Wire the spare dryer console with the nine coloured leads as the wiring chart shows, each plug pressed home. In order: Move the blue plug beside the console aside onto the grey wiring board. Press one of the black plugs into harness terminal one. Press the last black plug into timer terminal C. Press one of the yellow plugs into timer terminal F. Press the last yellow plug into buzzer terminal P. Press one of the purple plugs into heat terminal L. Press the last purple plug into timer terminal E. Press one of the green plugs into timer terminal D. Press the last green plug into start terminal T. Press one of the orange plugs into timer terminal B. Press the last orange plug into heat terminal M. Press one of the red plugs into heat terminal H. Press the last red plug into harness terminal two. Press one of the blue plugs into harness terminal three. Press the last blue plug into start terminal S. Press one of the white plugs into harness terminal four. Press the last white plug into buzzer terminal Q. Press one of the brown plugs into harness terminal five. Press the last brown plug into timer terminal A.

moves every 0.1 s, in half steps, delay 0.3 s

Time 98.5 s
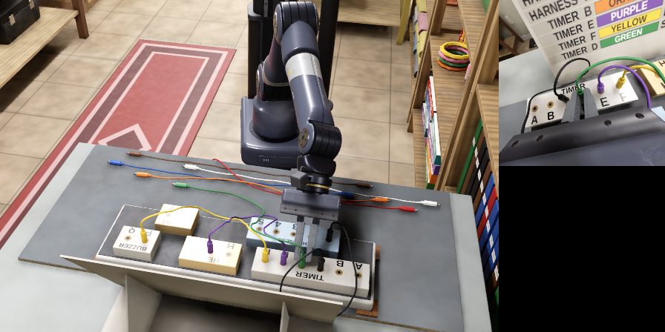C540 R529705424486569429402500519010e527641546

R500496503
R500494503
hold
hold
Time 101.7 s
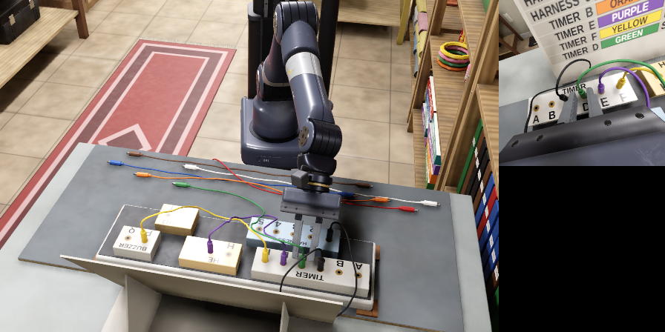C540 R529704424487570430402500519019e527641546

R506462535
R508434549
R507416558502498501503
R492424567512490507500
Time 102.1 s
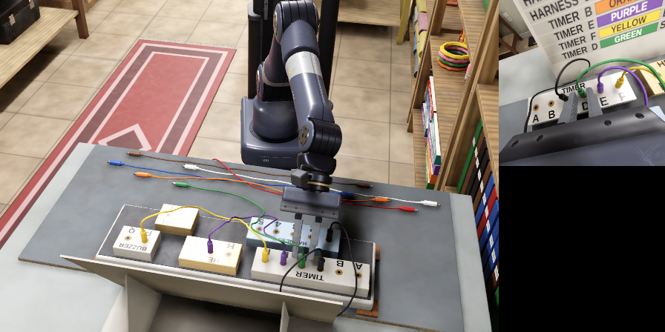C540 R529702426487570430402500519019e527638550

R475446569524482515500
R458466569533474523500
R451486568539468525500
R445496566539466525500
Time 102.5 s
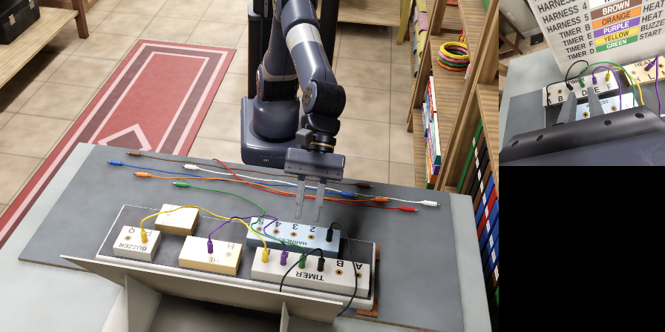C540 R529687440487574434401495514022e525630563

R445494566539466525500
R444496568541468526500
R444498568539468527500
R445500566539466527500
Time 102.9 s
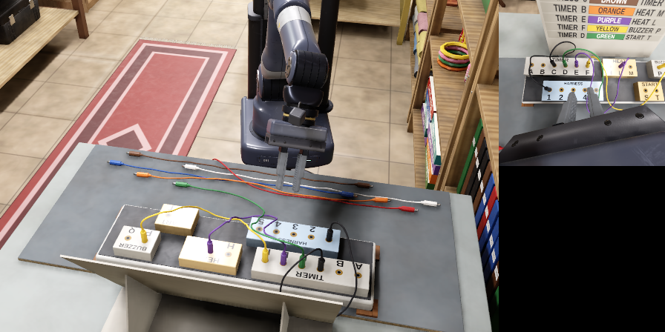C540 R518683454486587452404476486022e522628567

R442500567539468527500
R441502568539468527500
R442504567541466526500
R441506565542466527500
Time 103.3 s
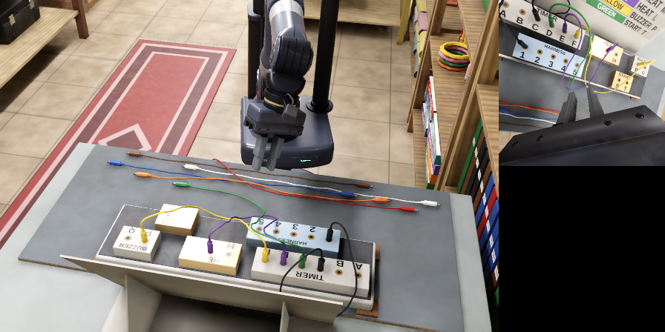C540 R506683469476594474418466454022e520628569

R440508563539468527500
R442520557539468527500
R441540548539468527500
R443566535538468526500
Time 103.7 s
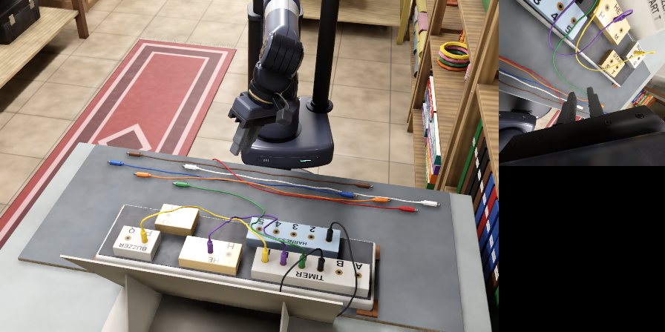C540 R494684483461592494440470426022e519627571

R446584522535470524500
R452590514533472523500
R458584509528476519500
R470564507519482514500
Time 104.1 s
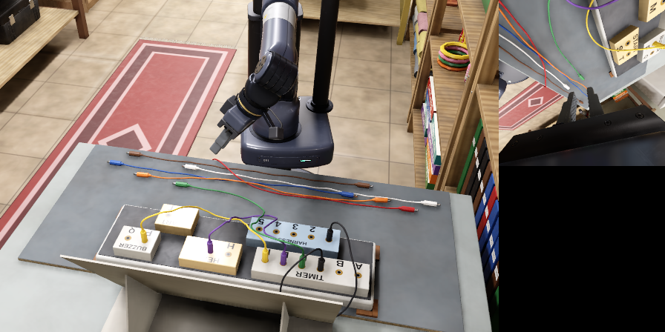C540 R481695492443582507465484408022e519628569

R479542504513488510500
R490520503506494505500
R496506502
hold
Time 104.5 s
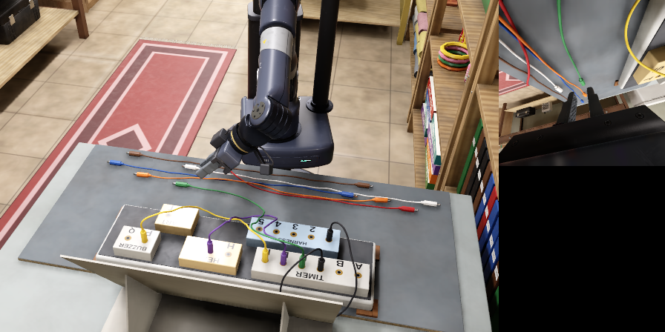C540 R473711494431572512482499402022e518631562

hold
hold
R481508506
R461518508
R458526509
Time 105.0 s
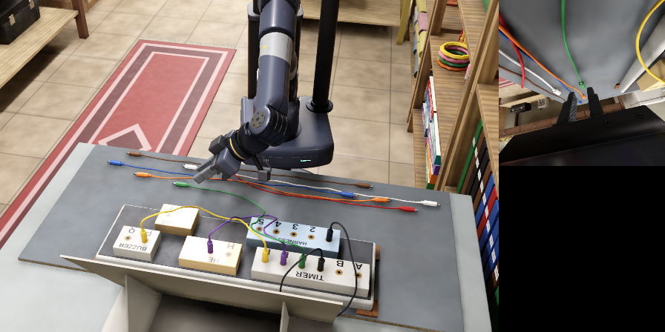C540 R472713494430571512484500401022e518631561

R464528508
R474528505
R485524504
R493514502
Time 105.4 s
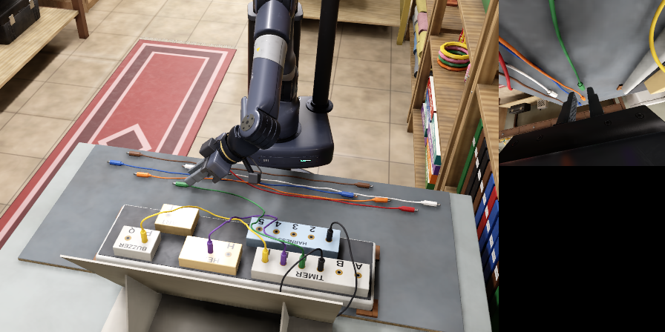C540 R465717495431571512483500401022e515632560

hold
hold
R499502502500500500478
hold
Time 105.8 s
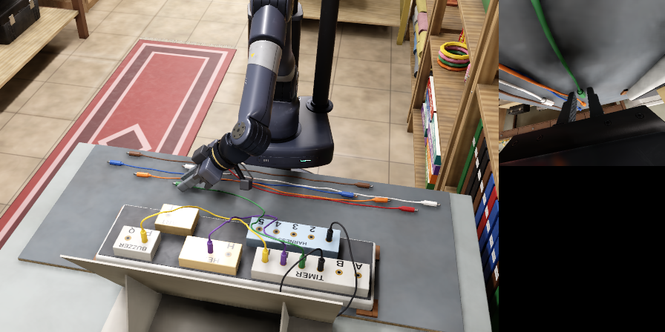C540 R462721496430571512483500401022e514633558

hold
hold
hold
hold
R507480500
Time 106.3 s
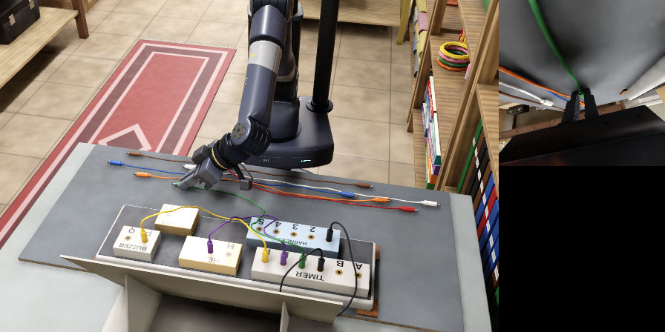C540 R462721495430571511484500401011e514633558

R515456496498504496500
R514438488486512489500
R506432479475522483500
R499432474467528477500
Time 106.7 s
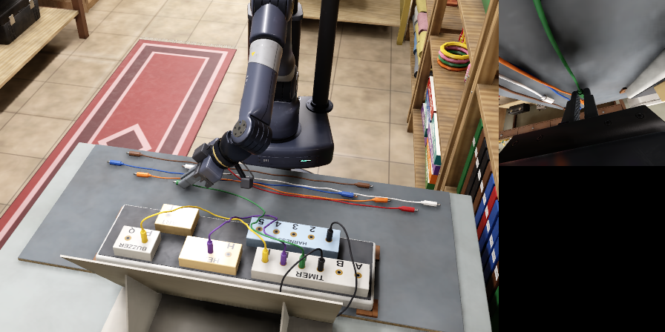C540 R463717495431572512482499402010e514632560

R496434469464532475500
R494432468462534474500
R495436466462532474500
R495438466462532474500
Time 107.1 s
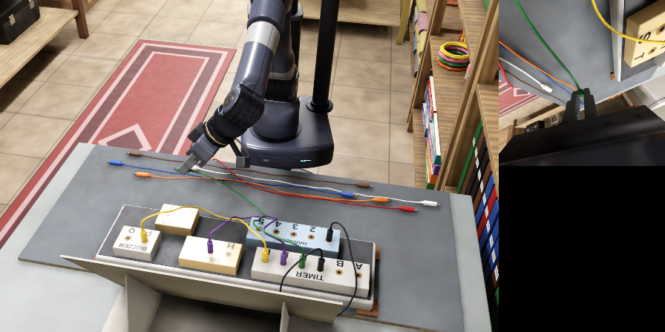C540 R464702489446584506461482410010e513630565

R495446466464532475500
R495456466462534474500
R497470465461534475500
R495480464461534475500
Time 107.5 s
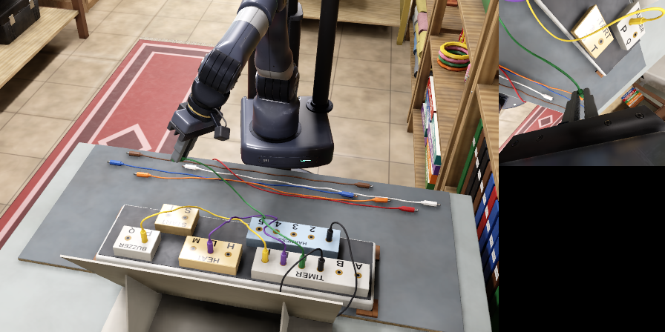C540 R463688482463593492436469430010e509629567

R495486464462532474500
R495490464461532473500
R495490464461532475500
R495488464461532475500
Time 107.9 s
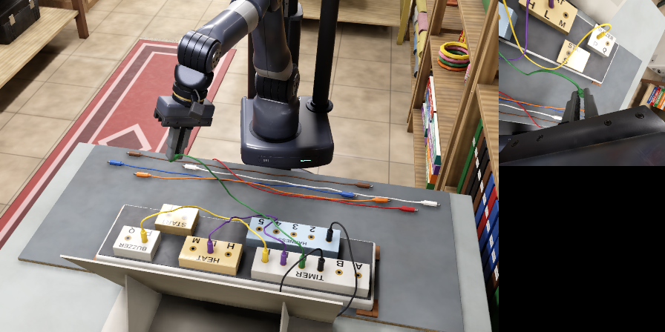C540 R462684473478594473415468459010e507629568

R493488462462532474500
R492486464462534474500
R493492467464532475500
R493512472466528479500
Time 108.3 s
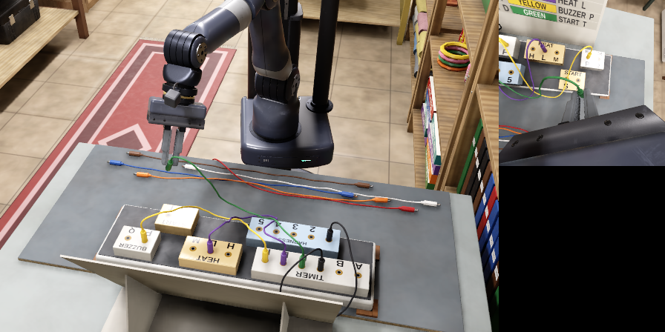C540 R461681465486586451403479490010e505629570

R494536478473522482500
R497560488483514490500
R500574497491508496500
R502566501495504496500
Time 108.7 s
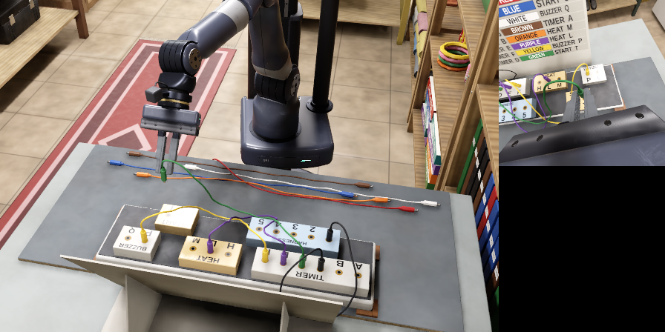C540 R459684458487574434401496515010e505628571

R500548503
R499524502498500499500
hold
hold
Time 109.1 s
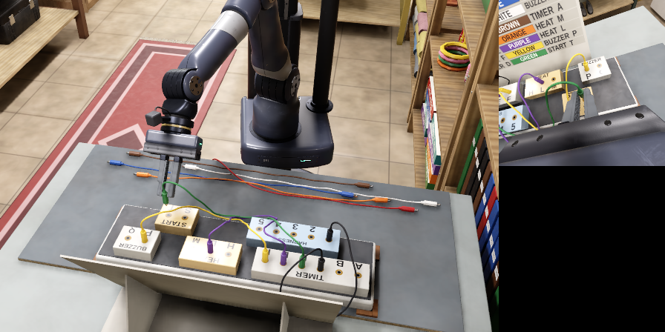C540 R459698458487571431402500519010e503629569

hold
hold
R503510500
R506520499
R504522501
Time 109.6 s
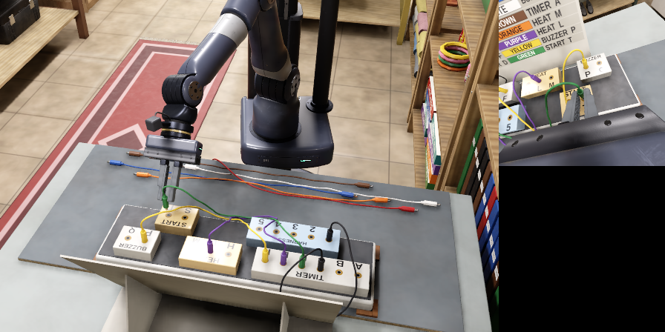C540 R459699458487571431402500519010e503629569

R503520502
R502520501
R500524503
R500528503
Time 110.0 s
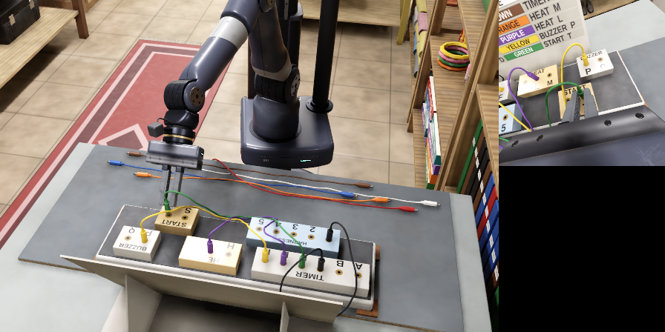C540 R459703458487570430402500519010e503630568

R500530503
R502524501
R500520503
R500514503
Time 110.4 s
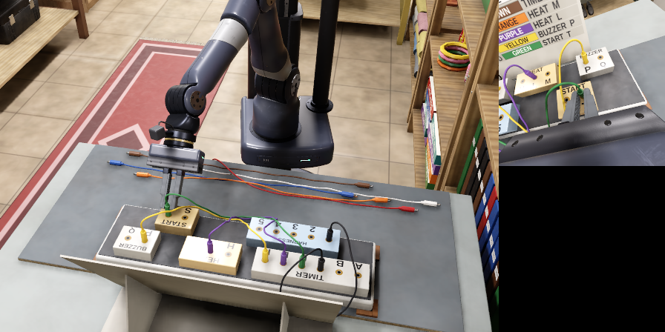C540 R459705458486569429402500519011e503630568

R500506503
R500500503
R500496503
hold
hold
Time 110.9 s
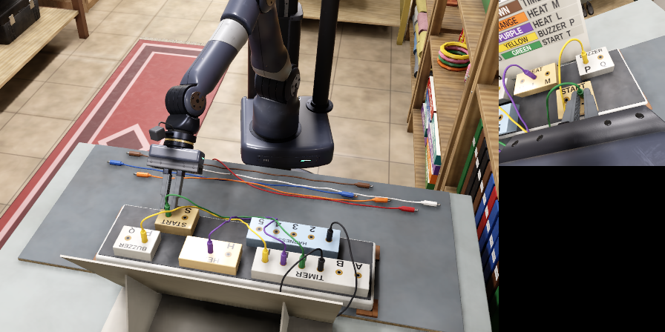C540 R459705458487570430402500519011e503630568

R500496503500500500510
R500496503500500500509
hold
hold
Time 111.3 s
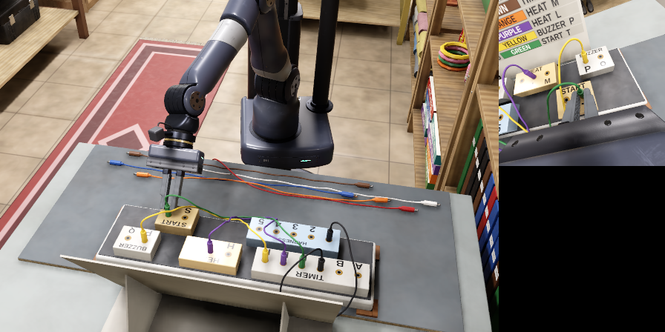C540 R459705457487571431402500519011e503630568

R503490510
R506472525
R509448542
R510424553
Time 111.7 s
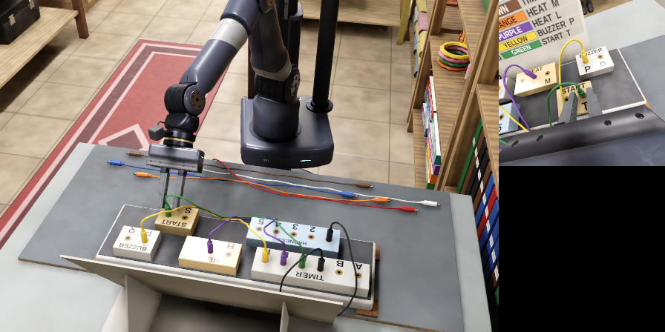C540 R460704458487571431402501519019e503630569

R526420555505506494503
R553434545515514484500
R577458534522522474500
R593480526527528468500
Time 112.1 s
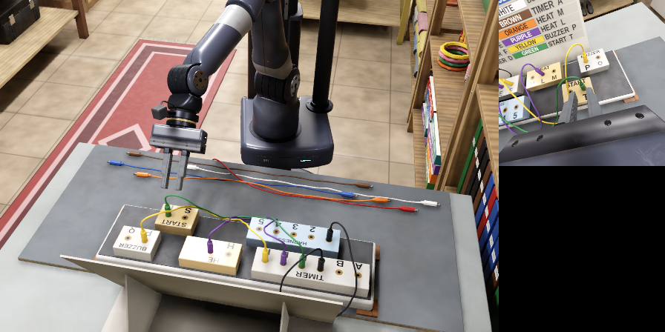C540 R462691467487571431402501520019e509625581

R603492520529532465500
R607496518532532461500
R608496516530532460500
R605498517529530462500
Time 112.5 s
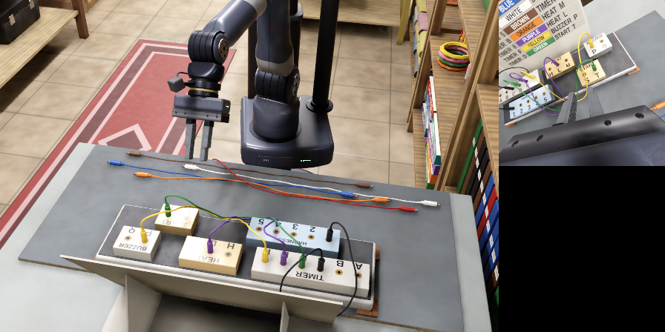C540 R480684475492584446409516538022e514623584

R610500518529530462500
R611500516531530463500
R611502516531530463500
R608504516529530462500
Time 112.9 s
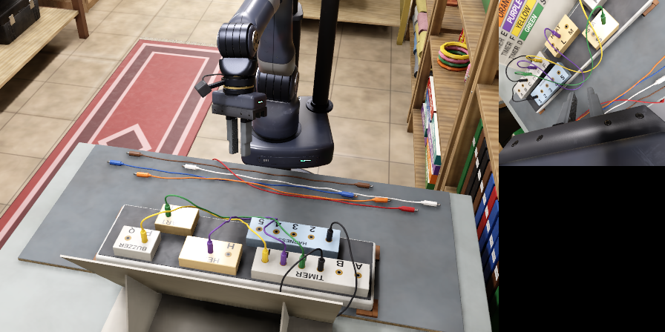C540 R503683479507594466427528563022e517624581

R608504516530532460500
R609504515530532460500
R610512513529530462500
R606528512529530462500
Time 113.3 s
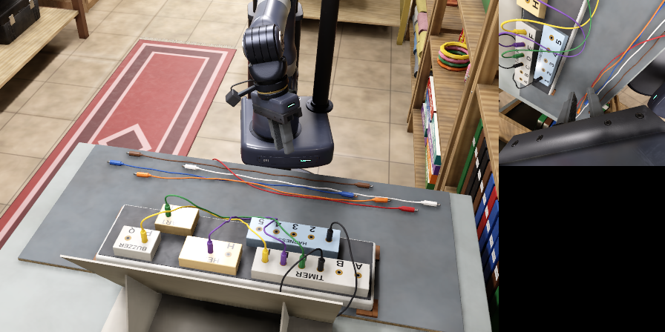C540 R527683482528595483453529583022e519625576

R594548508528528463500
R579572505525526467500
R566588502523524470500
R554592501519522474500
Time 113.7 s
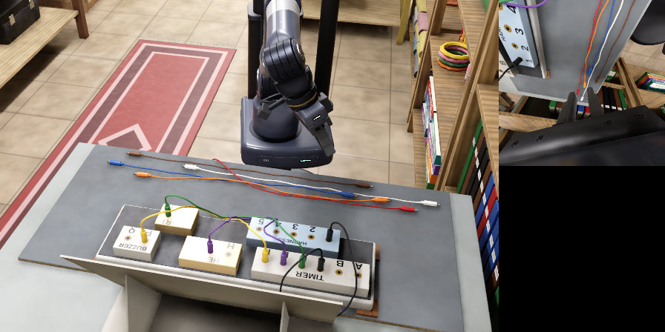C540 R550688485551586494481518596022e521627572

R542582501516518479500
R528560499511512486500
R516534499504506491500
hold
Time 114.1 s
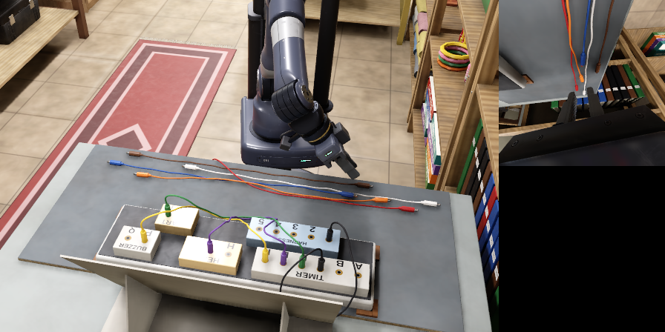C540 R564706486567574497500504600022e522630564

R500502503501502498500
hold
R499500502500500500500
hold
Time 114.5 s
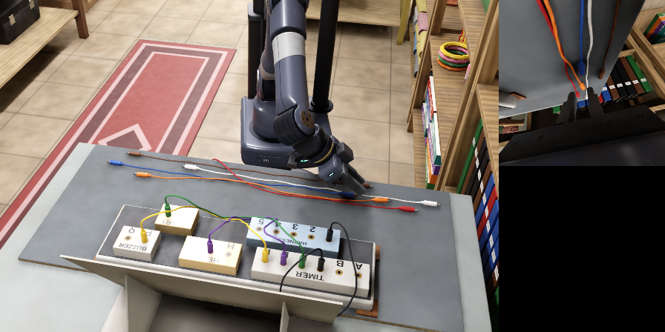C540 R567712485571571497504500600022e522631561

hold
R514502498
R530506497
R540512497500498500500
R541516499
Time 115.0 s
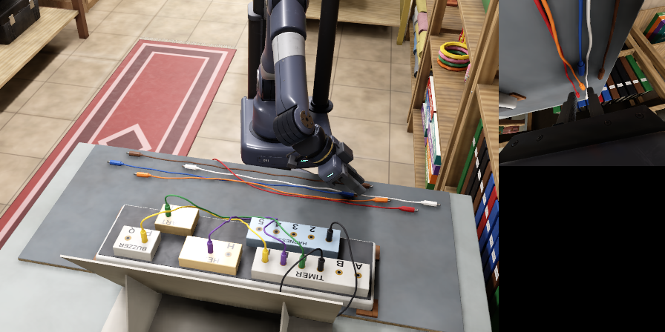C540 R568713485571571497504500600022e523631561

R534520498
R523520500
R514520501
R509516502
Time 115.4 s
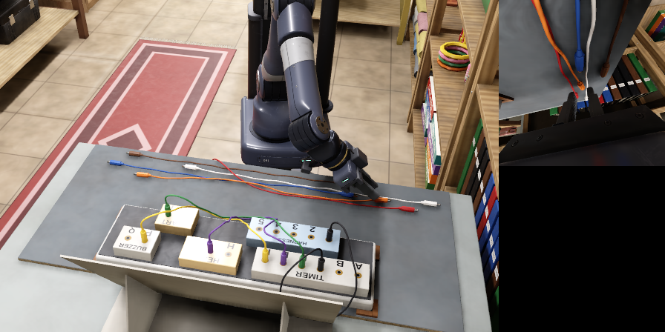C540 R577717484571571498503499600022e526633558

R502510501
R500502500
hold
R499500502500500500477
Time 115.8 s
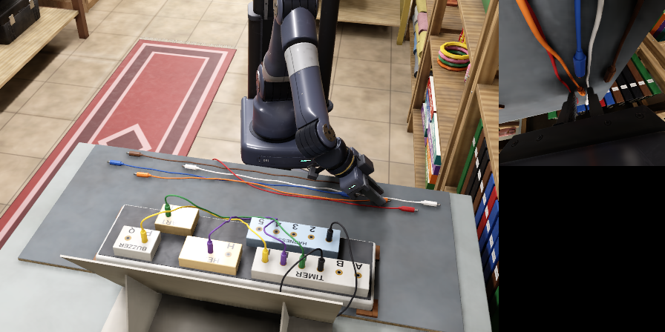C540 R579720484571571498503500600022e527634557

hold
hold
hold
hold
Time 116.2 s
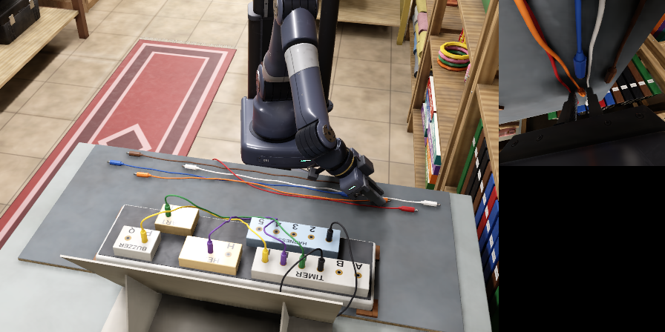C540 R579720484571571498503499600011e527634556

hold
hold
hold
R498498499
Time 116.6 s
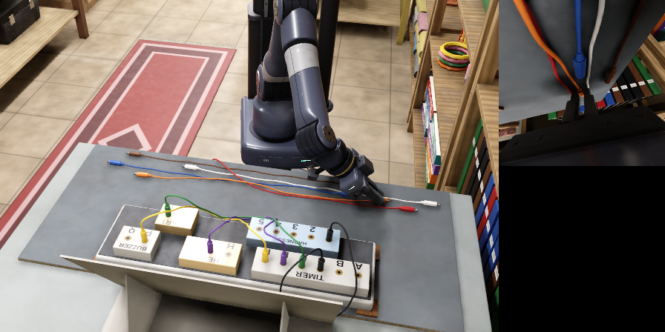C540 R579720484571571498504499600011e527634556

hold
hold
hold
R489474502499500502500
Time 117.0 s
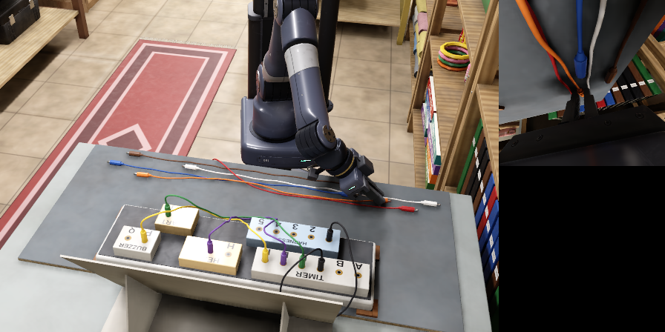C540 R579720484571571498504499600011e527634556

R478448496496496505500
R472438481486486515500
R471438465478478526500
R470438457475472533500
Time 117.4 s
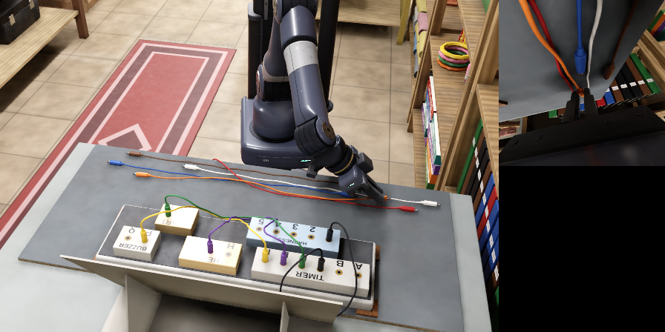C540 R577715484570572498502501600011e526633559

R469440451471468538500
R467442447468468539500
R468440446468468539500
R467440445468468539500
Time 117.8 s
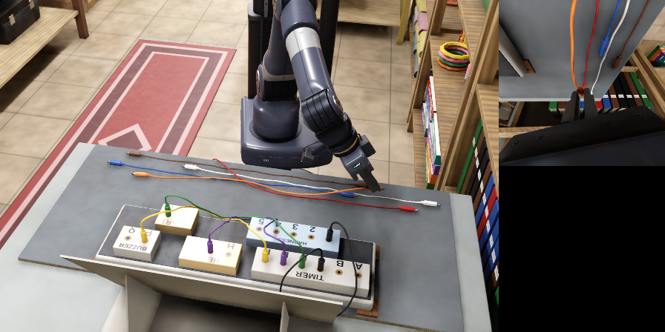C540 R570701474551586495479518596011e527633559

R466448442468468539500
R467460437469470537500
R466470432468468539500
R464478428468468539500
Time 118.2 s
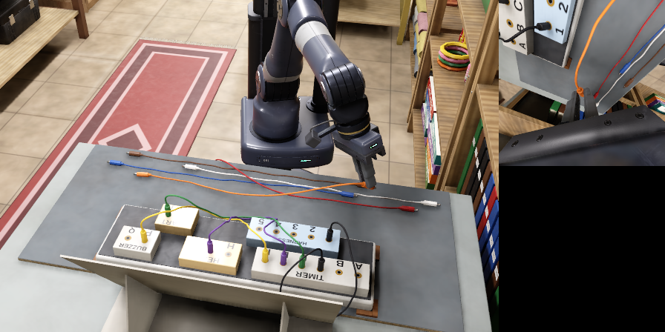C540 R563689462527595483450529582011e530635555

R464482425468468539500
R464484425468468539500
R464484425468468539500
R465484423468468539500
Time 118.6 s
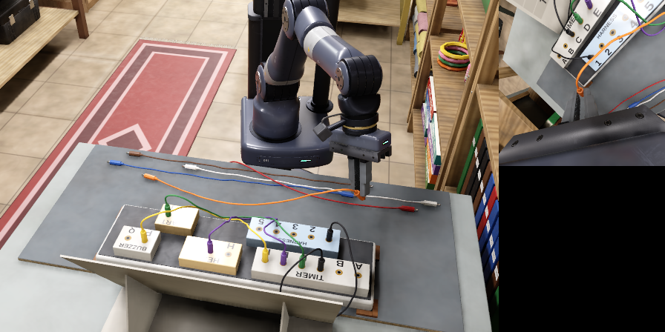C540 R555684446505593464424527559011e533640548

R467488425468468539500
R471504435472472534500
R477528450477476527500
R486556472484484518500
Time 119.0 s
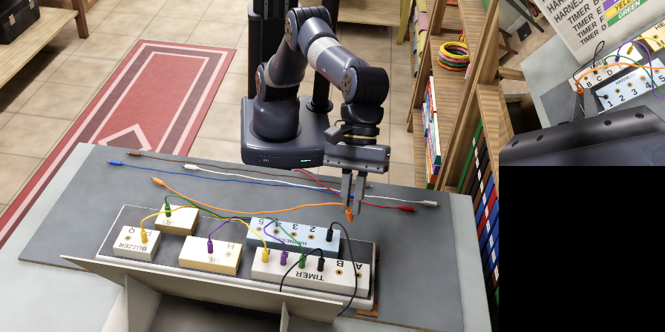C540 R548681429490582443406512533011e534644544

R496576492491492508500
R499572502495496504500
R500550503
R499526504499498502500
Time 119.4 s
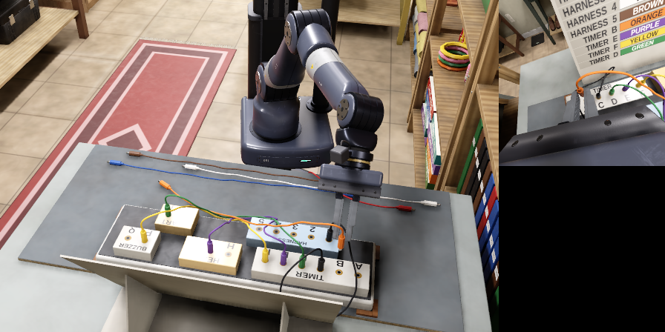C540 R545692421487572432402501520011e534644543

hold
hold
R499498502
hold
